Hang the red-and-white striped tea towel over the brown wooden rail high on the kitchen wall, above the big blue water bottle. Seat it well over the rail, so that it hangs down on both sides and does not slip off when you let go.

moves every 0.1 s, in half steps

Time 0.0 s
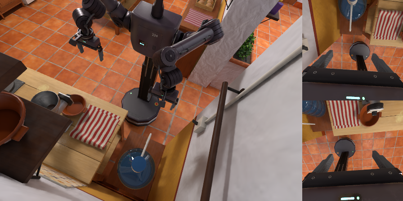C560 R447669408500600500407500537110e436601484 L542669341500600500407500537110e588603402

R502498502 L502500504
hold
R496500504498498502500
R487502505496498502500 L502498502
R481502506494496501500
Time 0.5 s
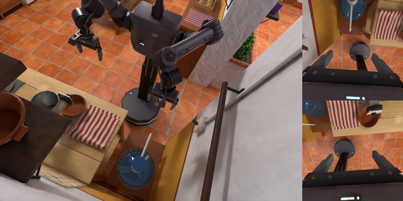C560 R445669409499600498407500536110e435601485 L542669341500600500407500537110e588603402

R473502507492494503500
R465504510489492505500
R459506512487490507500
R455508509485488508500
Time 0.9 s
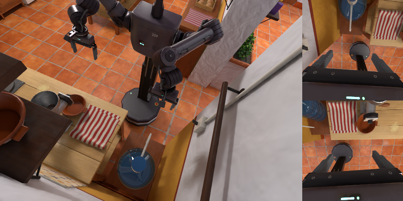C560 R437671410496599490404499529110e431605492 L542669341500600500407500537110e588603402

R453512509485488508500
R453514509483486508500
R455518507479482510500e473536547
R459522506479482510500e473542549
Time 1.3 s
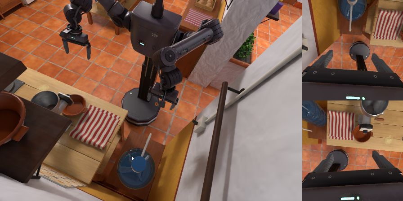C560 R426675411491596475402496518110e425612502 L541669341500600500407500537110e588603402

R461530504477486508500e471552547
R460542502478498500500e471558543
R462554502481510492500e474556535
R470564501483516486500e477556530
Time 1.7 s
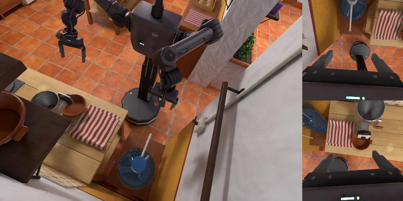C560 R417685411493592460402501519110e418625513 L541669341500600500407500537110e588603402

R480570498486518482500e477560524
R495574493486516480500e478566518
R507576489486516478500e480564514
R511580491489522473500e485558508
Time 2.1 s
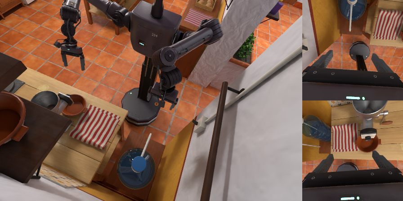C560 R416702409503587451407520531110e413639518 L541669341500600500407500537110e588603402

R510584499495528469500e489546505
R509588507502532466500e490544501
R513592509504534464500e490546495
R521594508504532466500e491548493
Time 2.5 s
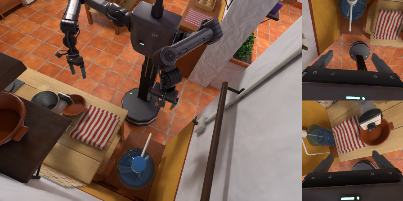C560 R418723409513586450426542552110e412649518 L541669341500600500407500537110e588603402

R529592509505530468500e488554495
R530590499505526476500e490562485
R532592481503516490500e487580470
R535594470502506504500e488592459
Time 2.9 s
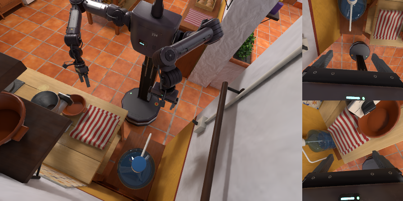C560 R424744407517585450441549564110e409662515 L541669341500600500407500537110e588603402

R542584460501500512500e492582445 L504500500
R551576457502494516500e495572433
R557568460504490519500e500564426
R560560464504488521500e502550424
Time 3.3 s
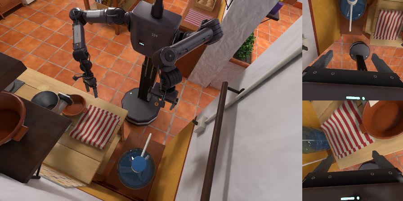C560 R435761397509588453432540562110e408677502 L541669341500600500407500537110e588603402

R558550466504486523500e506542422
R554540470503484525500e508532422
R547534473503484526500e510524425
R541526474501484526500e514520429
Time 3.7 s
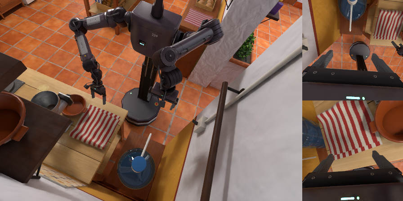C560 R446770390498590456419525553110e410684486 L542669341500600500407500537110e588603402

R537520478501484524500e515514435
R528514481501484524500e514508441
R522508482500486522500e514502447
R518506486500488520500e513500453
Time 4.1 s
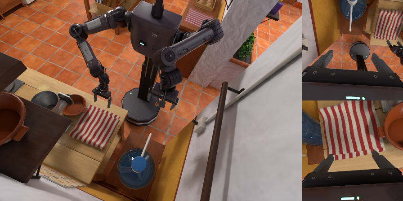C560 R451773386487589455411509544110e412686474 L542669341500600500407500537110e588603402

R515502488498490518500e512500461
R511500491499492514500e509500469
R507500493499494510500e507500477
R504500496499496506500e506500485
